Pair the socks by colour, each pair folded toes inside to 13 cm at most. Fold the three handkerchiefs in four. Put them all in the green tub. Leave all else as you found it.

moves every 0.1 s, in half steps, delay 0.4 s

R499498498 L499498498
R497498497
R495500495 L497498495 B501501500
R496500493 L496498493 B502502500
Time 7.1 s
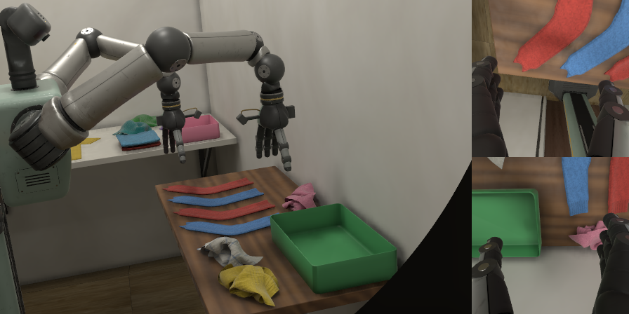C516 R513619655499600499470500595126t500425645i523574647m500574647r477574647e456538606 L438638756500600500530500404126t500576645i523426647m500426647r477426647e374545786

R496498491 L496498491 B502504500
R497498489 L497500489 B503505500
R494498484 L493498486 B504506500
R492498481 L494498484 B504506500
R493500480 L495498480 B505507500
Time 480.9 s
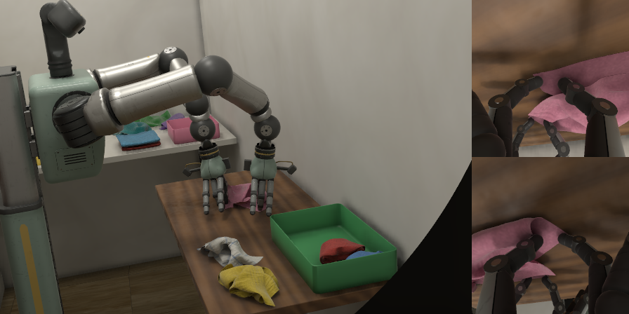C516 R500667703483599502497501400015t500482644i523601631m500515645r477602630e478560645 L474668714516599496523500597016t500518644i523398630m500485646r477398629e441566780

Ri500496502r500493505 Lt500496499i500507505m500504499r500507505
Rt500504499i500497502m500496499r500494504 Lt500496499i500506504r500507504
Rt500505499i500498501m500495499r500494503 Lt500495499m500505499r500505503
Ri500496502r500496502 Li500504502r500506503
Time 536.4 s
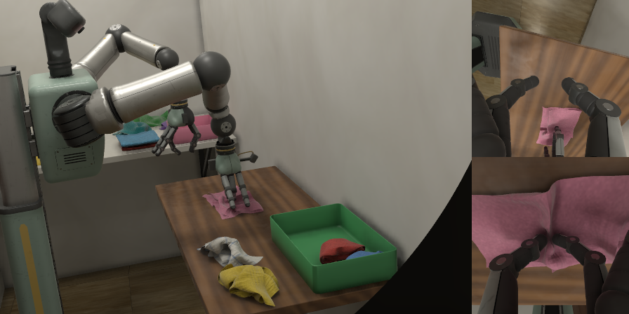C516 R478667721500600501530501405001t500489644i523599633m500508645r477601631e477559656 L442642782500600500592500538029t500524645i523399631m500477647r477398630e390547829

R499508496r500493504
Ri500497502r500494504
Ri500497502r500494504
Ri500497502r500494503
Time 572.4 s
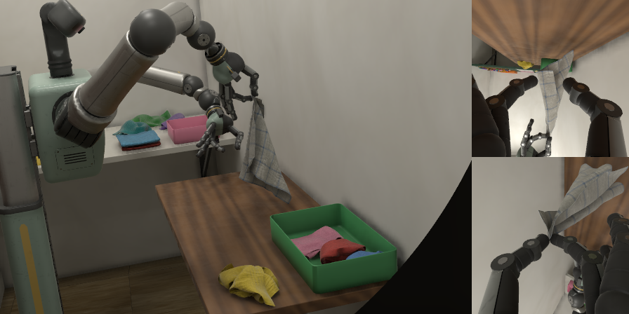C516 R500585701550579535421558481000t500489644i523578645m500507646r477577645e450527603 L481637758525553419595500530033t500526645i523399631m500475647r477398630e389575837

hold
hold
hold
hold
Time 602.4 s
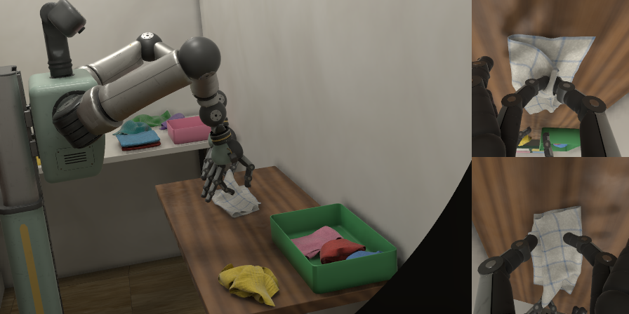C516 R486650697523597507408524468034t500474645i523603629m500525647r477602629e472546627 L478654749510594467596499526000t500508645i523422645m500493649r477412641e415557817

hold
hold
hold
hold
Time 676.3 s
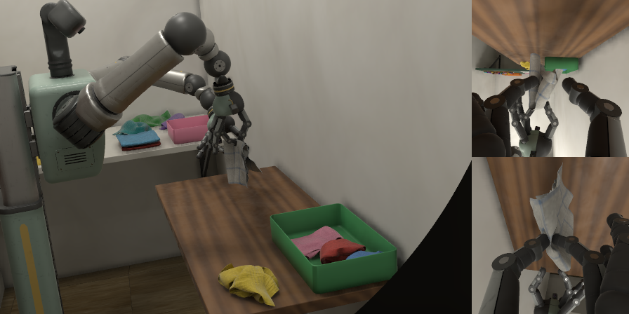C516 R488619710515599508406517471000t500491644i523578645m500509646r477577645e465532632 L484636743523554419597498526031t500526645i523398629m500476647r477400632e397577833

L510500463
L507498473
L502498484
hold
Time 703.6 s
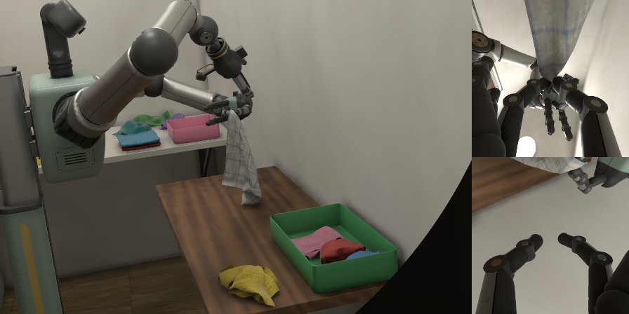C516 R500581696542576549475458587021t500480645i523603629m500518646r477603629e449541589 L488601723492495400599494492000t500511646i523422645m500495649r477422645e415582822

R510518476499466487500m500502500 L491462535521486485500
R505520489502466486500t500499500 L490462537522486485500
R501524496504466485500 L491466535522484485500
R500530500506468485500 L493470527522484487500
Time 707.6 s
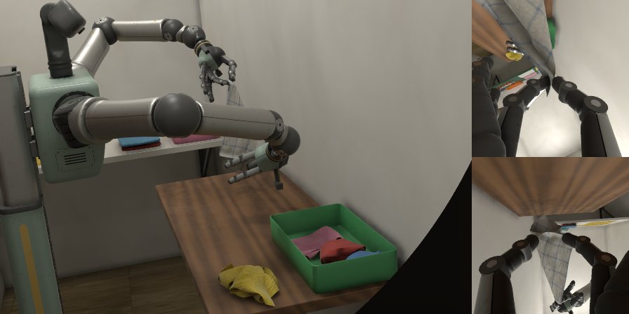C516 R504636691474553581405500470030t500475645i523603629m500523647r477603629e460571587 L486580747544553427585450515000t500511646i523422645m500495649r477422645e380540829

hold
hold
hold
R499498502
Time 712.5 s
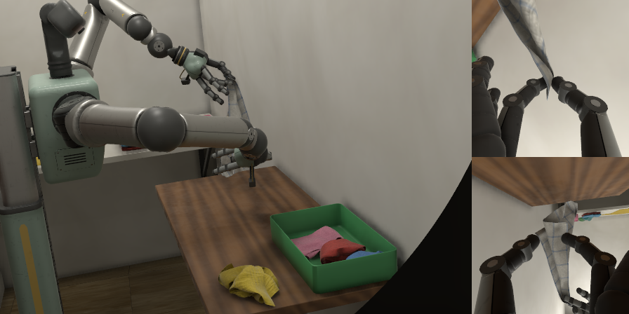C516 R495632700495546588400500494028t500476645i523603629m500522646r477603629e452575578 L486580746585553502530450581000t500510646i523422645m500495649r477422645e386513802

hold
hold
hold
hold
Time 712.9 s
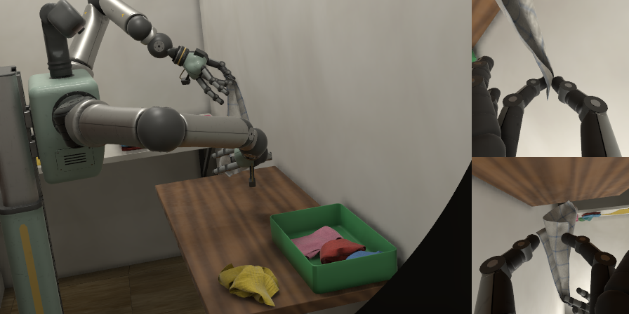C516 R495632700495546588400500494028t500476645i523603629m500522646r477603629e452575578 L486580746585553502530450581000t500510646i523422645m500495649r477422645e386513802

hold
hold
hold
hold
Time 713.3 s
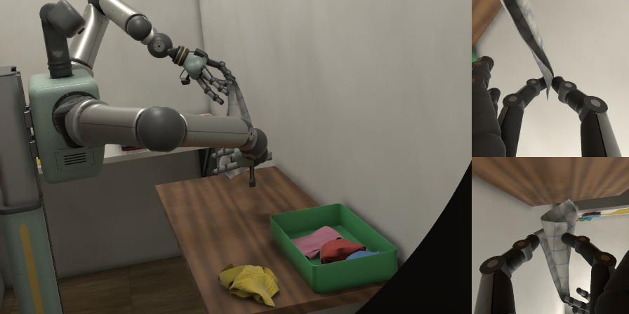C516 R495632700495546588400500494028t500476645i523603629m500522646r477603629e452575578 L486580746585553502530450581000t500510646i523422645m500495649r477422645e386513802

hold
hold
hold
hold
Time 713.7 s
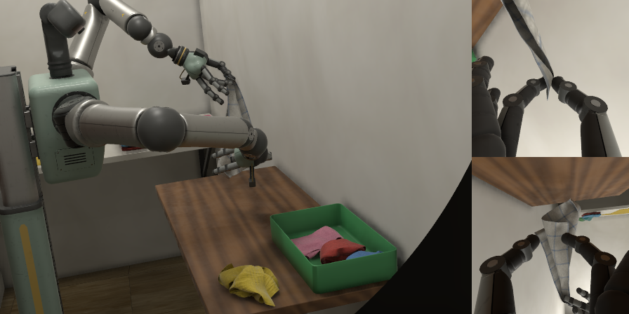C516 R495632700495546588400500494028t500476645i523603629m500522646r477603629e452575578 L486580746585553502530450581000t500510646i523422645m500495649r477422645e386513802

hold
hold
hold
hold
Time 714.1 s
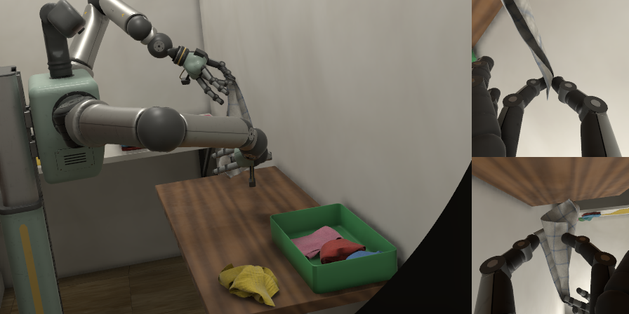C516 R495632700495546588400500494028t500476645i523603629m500522646r477603629e452575578 L486580746585553502530450581000t500510646i523422645m500495649r477422645e386513802

hold
hold
hold
hold
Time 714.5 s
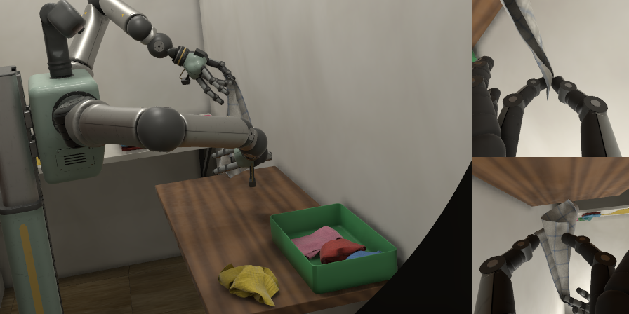C516 R495632700495546588400500494028t500476645i523603629m500522646r477603629e452575578 L486580746585553502530450581000t500510646i523422645m500495649r477422645e386513802

hold
hold
hold
R499498502
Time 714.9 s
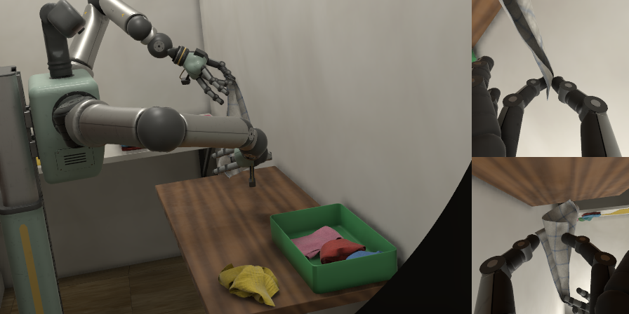C516 R495632700495546588400500494028t500476645i523603629m500522646r477603629e452575578 L486580746585553502530450581000t500510646i523422645m500495649r477422645e386513802

R501498502500498500500 L496498501500504500500
R503498503500494500500 L496498501500510500500
R505496503500492500500 L495498503499514498500
R507496504500490500500 L495500505499516498500
R509496504499490498500 L495498505500518500500
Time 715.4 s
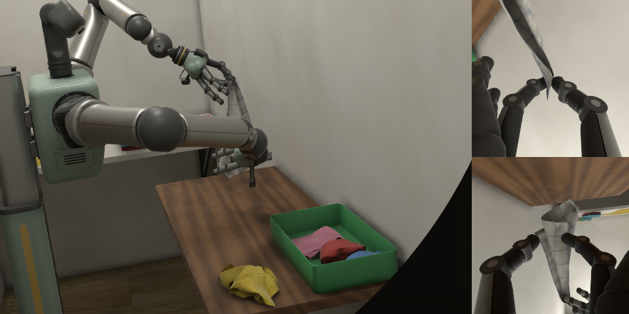C516 R496632700495546588400500494028t500476645i523603629m500522646r477603629e452575578 L486580746585553501530450581000t500510646i523422645m500495649r477422645e386513802

R512498503499488498500 L495498503500522500500
R512496503500486500500 L495498503500526500500
R514496504500486500500m500499500 L497498505500528500500
R515496506500486500500 L497498503500528500500
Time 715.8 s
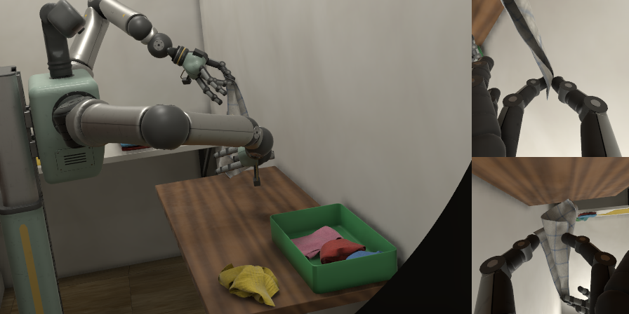C516 R498632700488547588401500487028t500476645i523603629m500522646r477603629e455574581 L486580746584553491540450577000t500510646i523422645m500495649r477422645e383519811

R515498506500484500500 L495498503500526500500
R514498504500484500500 L496498501500528500500
R514496504500486500500 L496498501500528500500
R514496504500486500500 L495498503498526499500
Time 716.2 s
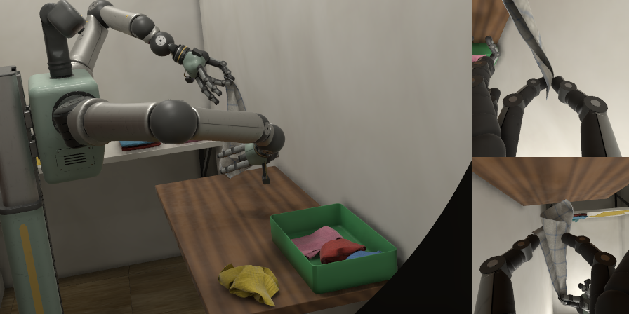C516 R501631701480547586403500478028t500476645i523603629m500522646r477603629e459573586 L485580746581553476553450569000t500510646i523422645m500495649r477422645e379528821

R512496503500488500500t500501500 L496498501498524499500
R510496503500488500500 L496498501500522500500
R510496503500490500500 L496498501501518498500
R508496502501492498500 L498498501500514500500e499506504
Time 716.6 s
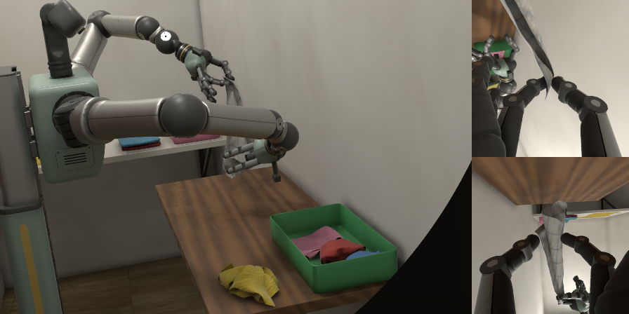C516 R504631702471547584406500467027t500476645i523603629m500521646r477603629e464571593 L485580746575553461565450557000t500510646i523422645m500495649r477422645e376537828

R504498501 L496498499500510500500
R502498501500496500500 L496498499500506500500
hold
hold
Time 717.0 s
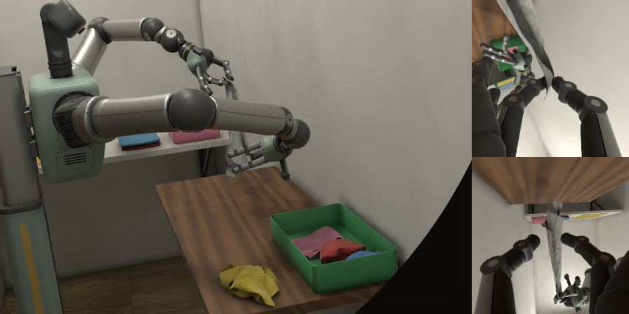C516 R507631702464546581409500459027t500477645i523603629m500521646r477603629e468570598 L484580746568553450573450546000t500510646i523422645m500495649r477422645e375540830

hold
hold
hold
L498498499
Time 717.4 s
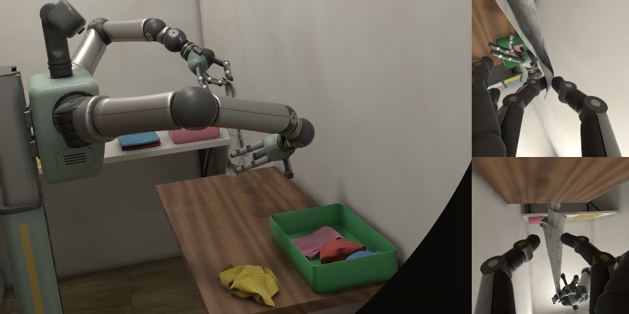C516 R507631702462546580410500457027t500477645i523603629m500521646r477603629e468570600 L484580746566553447575450543000t500510646i523422645m500495649r477422645e375540830

hold
hold
hold
hold
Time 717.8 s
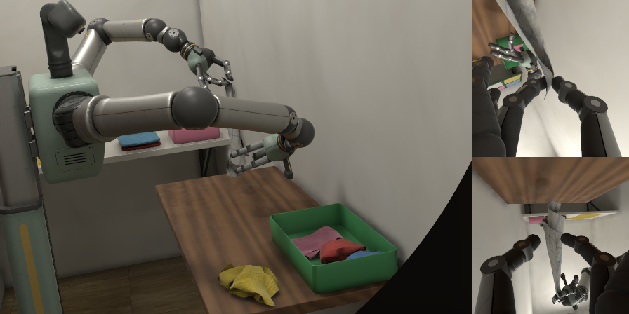C516 R507631702462546580410500457027t500477645i523603629m500521646r477603629e468570599 L484580746566553447575450544000t500510646i523422645m500495649r477422645e375540830

hold
hold
hold
hold
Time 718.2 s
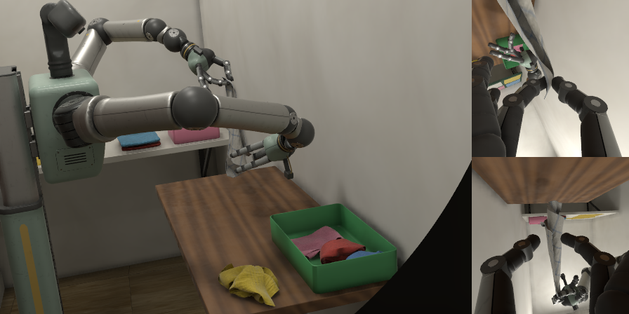C516 R507631702462546580410500457027t500477645i523603629m500521646r477603629e468570599 L484580746566553447575450544000t500510646i523422645m500495649r477422645e375540830

R495500513502498494500
R491502527504496491500
R487502536505492487500t500503499i500499502m500495499r500499502
R485502542506490485500t500501500i500500501m500499500r500500501
R485502548508490484500
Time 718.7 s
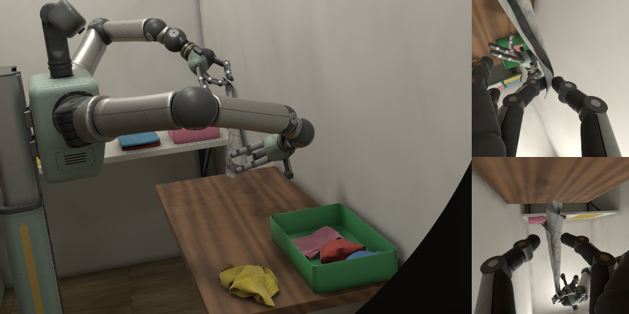C516 R507631703462547580410502456027t500477645i523603629m500521646r477603629e469570600 L484580746566553447575450544000t500510646i523422645m500495649r477422645e375540830

R485504550509490482500t500499500
R481504551509490480500t500500501i500501499
R481502551509490480500
R482502547508492486500e513500530
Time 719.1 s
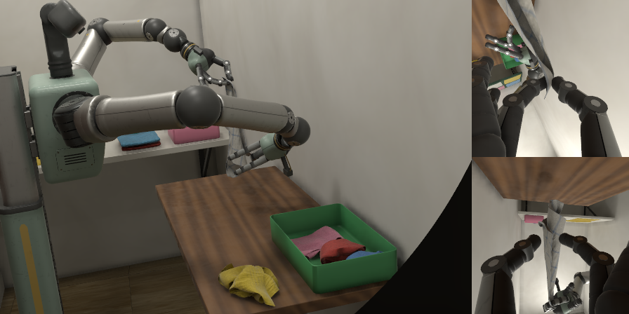C516 R505632712462547580414513451024t500478645i523602630m500519646r477602630e471571604 L484580746566553447575450544000t500510646i523422645m500495649r477422645e375540830

R482502545505494489500t500501499e512498532
R482502539504496493500t500501499e510502525
R481500532503498495500
R483500525503498497500
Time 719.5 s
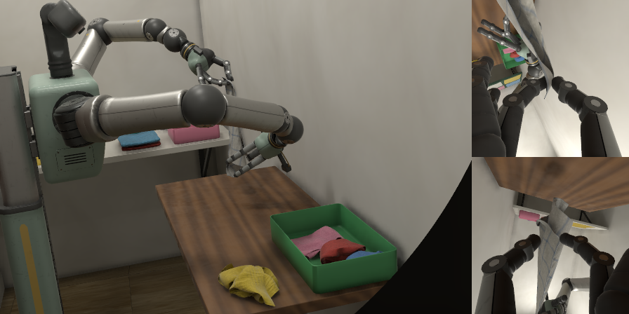C516 R501633723462547580421528446024t500478645i523603629m500520646r477602630e474571610 L484580746566553447575450544000t500510646i523422645m500495649r477422645e375540830

R487500519501498496500
R491500510
hold
hold
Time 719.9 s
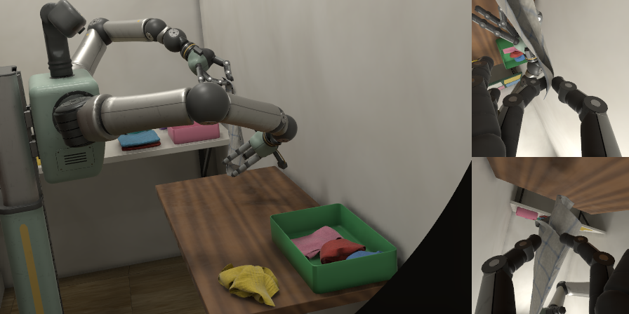C516 R498633730462546580423532445023t500479645i523603629m500520646r477602630e475571614 L484580746566553447575450544000t500510646i523422645m500495649r477422645e375540830

hold
hold
hold
hold
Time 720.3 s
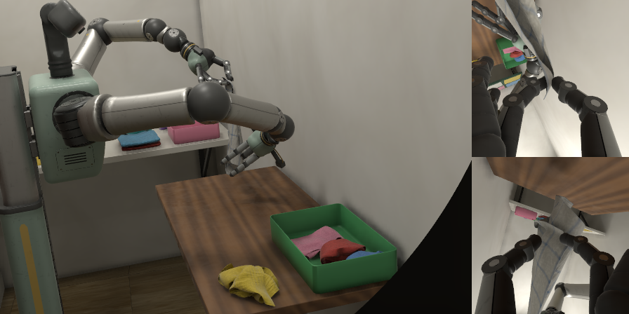C516 R497634732462547580424533444023t500479645i523603629m500520646r477602630e475571615 L484580746566553447575450544000t500510646i523422645m500495649r477422645e375540830

R499500498
hold
hold
hold
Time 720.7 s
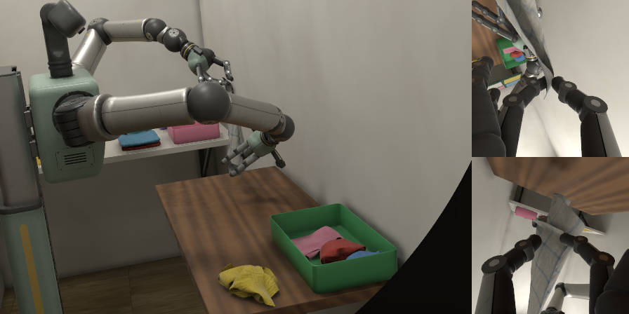C516 R497634732462547580424533444023t500479645i523603629m500520646r477602630e475571615 L484580746566553447575450544000t500510646i523422645m500495649r477422645e375540830

hold
hold
hold
hold
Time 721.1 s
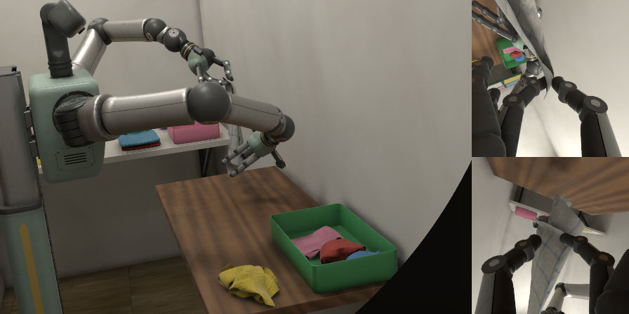C516 R497634732462547580424533444023t500479645i523603629m500520646r477602630e475571615 L484580746566553447575450544000t500510646i523422645m500495649r477422645e375540830

hold
hold
hold
hold
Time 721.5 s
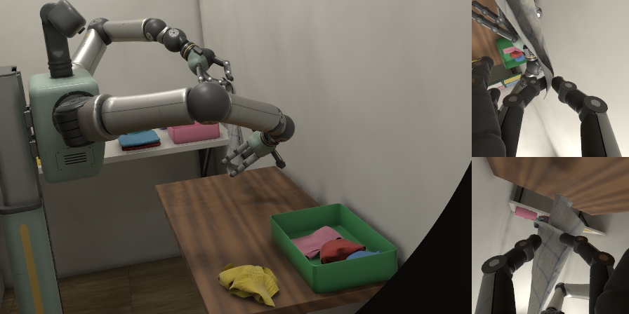C516 R497634732462547580424533444023t500479645i523603629m500520646r477602630e475571615 L484580746566553447575450544000t500510646i523422645m500495649r477422645e375540830

R500498492499500502500t500499500
R501498482499502504500t500498500m500502500
R503498472496504507500
R504498468496506509500t500498500m500502500
R505498466496506509500t500497500m500502500
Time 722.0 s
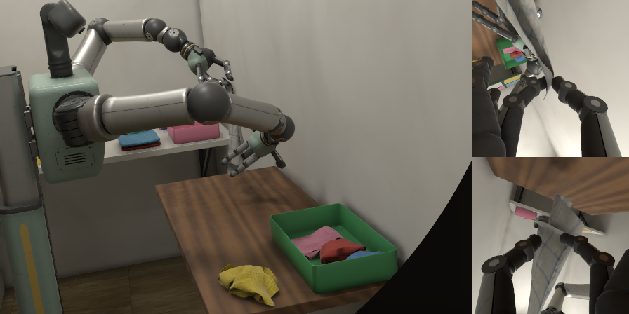C516 R497634731462547580424533444023t500479645i523603629m500520646r477602630e475571614 L484580746566553447575450544000t500510646i523422645m500495649r477422645e375540830

R504498468496504507500m500502500
R503498472496504507500
R502498478498504506500
R501498488499502504500
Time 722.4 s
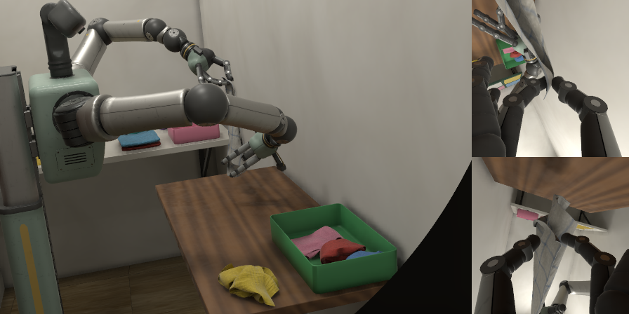C516 R498634725462547580420526446028t500477645i523603629m500522646r477602630e474571610 L484580746566553447575450544000t500510646i523422645m500495649r477422645e375540830

R499498496
hold
hold
hold
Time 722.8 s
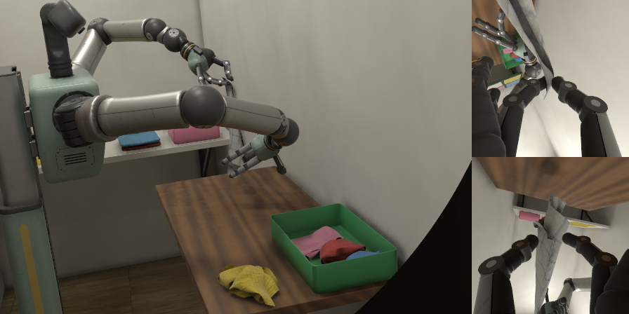C516 R499634720462546580417522448031t500475645i523603629m500524646r477602630e472571607 L484580746566553447575450544000t500510646i523422645m500495649r477422645e375540830

hold
hold
hold
hold
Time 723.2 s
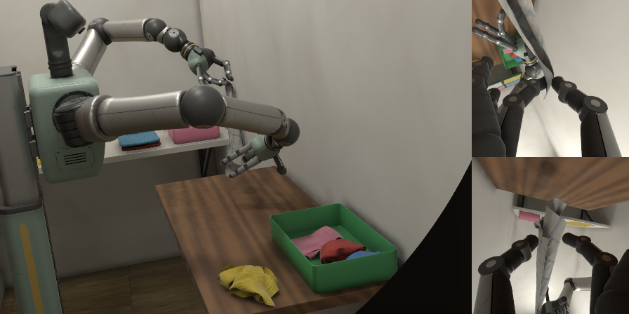C516 R499634720462547580417521448031t500475645i523603629m500524646r477602630e472571607 L484580746566553447575450544000t500510646i523422645m500495649r477422645e375540830

hold
hold
hold
hold
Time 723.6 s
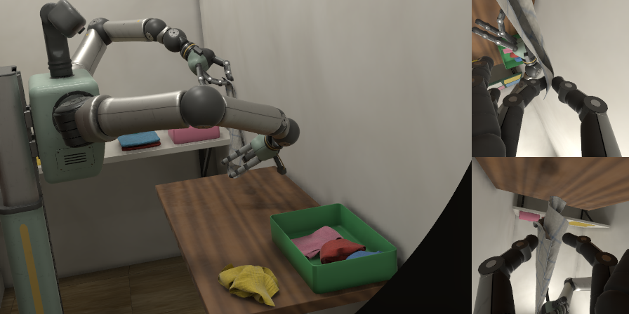C516 R499634720462547580417522448031t500475645i523603629m500524646r477602630e472571607 L484580746566553447575450544000t500510646i523422645m500495649r477422645e375540830

hold
R493498502500504500500
R490498508499508502500
R485500511499510504500
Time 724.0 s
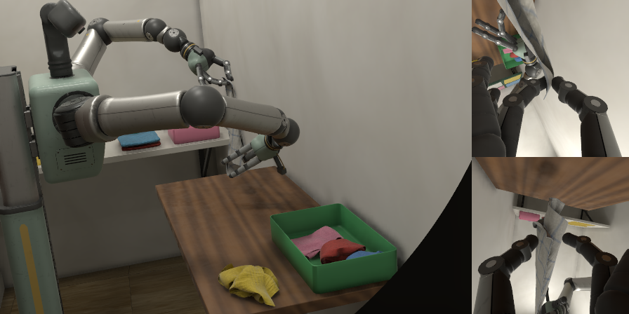C516 R499634720462547580417522448031t500475645i523603629m500524646r477602630e472571607 L484580746566553447575450544000t500510646i523422645m500495649r477422645e375540830

R484500514497512505500
R484498521497514505500
R487498526498514506500m500499500
R489498526498512506500
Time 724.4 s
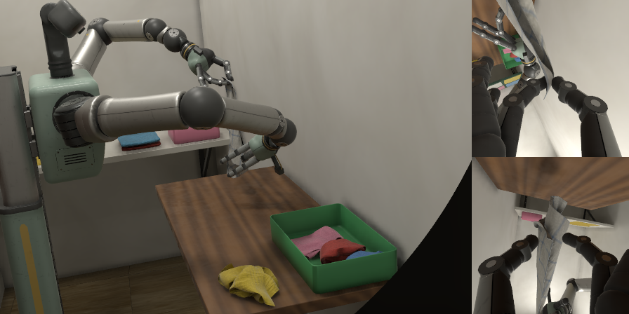C516 R498634722465546581415520452031t500475645i523603629m500524646r477602630e472572605 L484580746566553447575450544000t500510646i523422645m500495649r477422645e375540830

R489498526498510506500m500499500
R490496524499508504500e506500516
R491498518499506504500e505496512
R495498511
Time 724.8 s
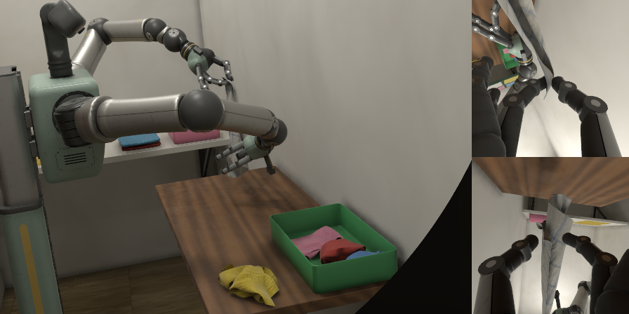C516 R495634728472547584409515461030t500475645i523603629m500523646r477602630e472574605 L484580746566553447575450544000t500510646i523422645m500495649r477422645e375540830

R497498503
hold
hold
hold
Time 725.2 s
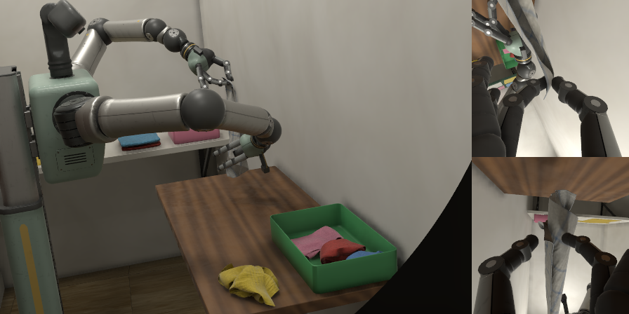C516 R494634731473547584407512464030t500475645i523603629m500523646r477602630e472573607 L484580746566553447575450544000t500510646i523422645m500495649r477422645e375540830

R498490501m500499500
R495484503t500504499i500497502m500494498r500498502
R495486503t500501500i500500501m500499500r500500499
Rt500504501i500501499m500497501
Rm500497501
Rt500504500
